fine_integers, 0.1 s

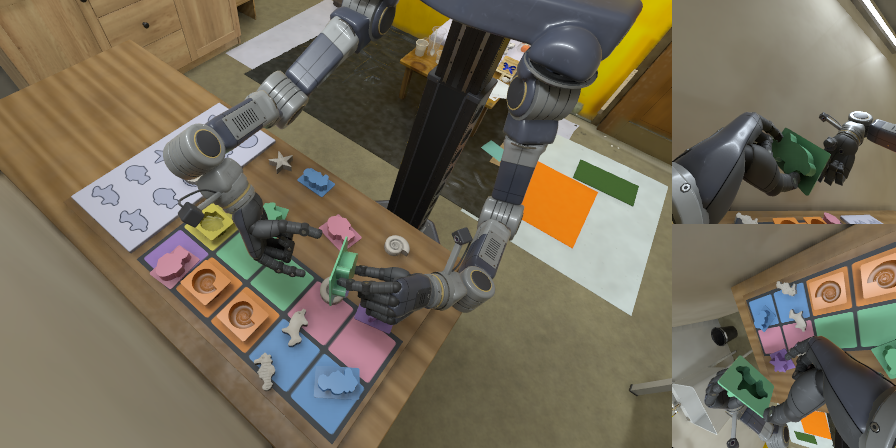R 601 55 234, -45 87 -21, 39 -2 -92, 56, tips 15 -2 124, 15 95 125, 6 43 74, -10 40 66, -21 39 59. L 587 139 239, 39 -91 -12, -69 -20 -69, 33, tips 15 -14 124, 15 -77 125, 6 -45 62, -10 -43 56, -22 -42 51. Base. Camera 812 249 783, -45 -30 -84, -63 78 6
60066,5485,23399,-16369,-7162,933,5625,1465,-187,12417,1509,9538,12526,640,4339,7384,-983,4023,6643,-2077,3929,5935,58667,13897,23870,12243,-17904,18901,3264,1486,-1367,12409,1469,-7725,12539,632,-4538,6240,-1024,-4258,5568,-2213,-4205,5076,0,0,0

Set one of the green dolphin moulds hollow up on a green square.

59989,8130,24639,-15495,-5810,996,5665,1459,-188,12414,1510,9498,12589,641,4340,7395,-989,4030,6663,-2057,3929,5859,58288,14053,24565,11429,-17047,19955,1760,1583,-2894,12220,1621,-6256,12329,637,-4462,6317,-1034,-4276,5534,-2173,-4211,5090,-1,3,0
